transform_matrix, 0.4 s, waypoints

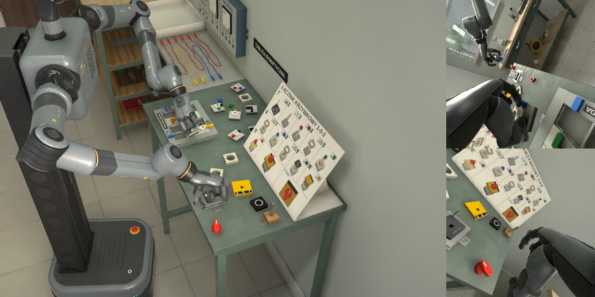R 541 -402 143, 17 -31 -93, 97 22 10, 39, tips 17 8 116, 27 84 117, 6 44 75, -13 40 67. L 462 32 82, 41 -4 -91, -9 99 -9, 9, tips 16 -28 107, 25 -62 109, 6 -45 64, -14 -43 57. Camera 538 -1415 1292, 2 74 -67, 100 -4 -1
right matrix: -0.174 0.971 0.166 0.541 0.924 0.219 -0.314 -0.402 -0.341 0.099 -0.935 0.143; gripper: 0.039; thumb: 0.017 0.008 0.116; index: 0.027 0.084 0.117; middle: 0.006 0.044 0.075; ring: -0.013 0.040 0.067
left matrix: -0.906 -0.092 0.414 0.462 -0.121 0.992 -0.044 0.032 -0.407 -0.090 -0.909 0.082; gripper: 0.009; thumb: 0.016 -0.028 0.107; index: 0.025 -0.062 0.109; middle: 0.006 -0.045 0.064; ring: -0.014 -0.043 0.057

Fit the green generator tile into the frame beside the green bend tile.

right matrix: -0.168 0.972 0.165 0.541 0.925 0.213 -0.316 -0.402 -0.342 0.099 -0.934 0.143; middle: 0.006 0.044 0.074; ring: -0.013 0.040 0.066
left matrix: -0.908 0.163 0.385 0.423 0.113 0.982 -0.151 0.061 -0.403 -0.093 -0.911 0.066; gripper: 0.000; thumb: 0.018 -0.032 0.106; index: 0.025 -0.056 0.106; ring: -0.013 -0.043 0.057
